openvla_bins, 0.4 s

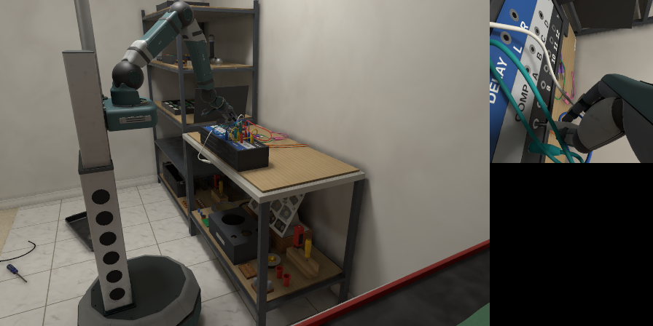R -40 -197 1662, 59 77 22, 18 -40 90, 1, tips 15 35 124, 18 57 125, 6 45 63. Base. Camera 1339, 0 -94 -35

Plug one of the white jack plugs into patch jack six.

128 130 128 128 128 128 0 131 143 116 131 114 116 128 128 129 128 128 128
